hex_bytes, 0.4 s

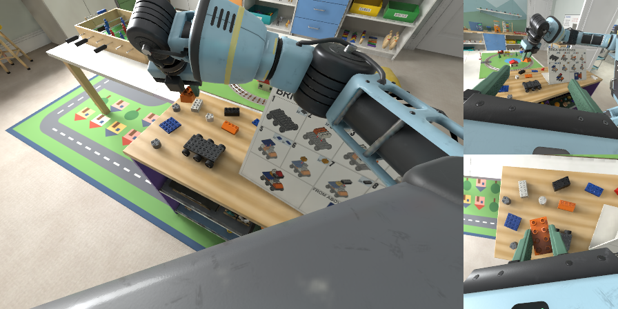R -118 322 439, 6 90 43, 99 0 -14, 30. L -397 205 151, 83 7 55, 55 10 -83, 110. Base. Camera 546, 0 82 57, 100 0 0

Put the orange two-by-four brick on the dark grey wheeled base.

4D885FB3B6939E4A61FFF800800800800800800000800800800
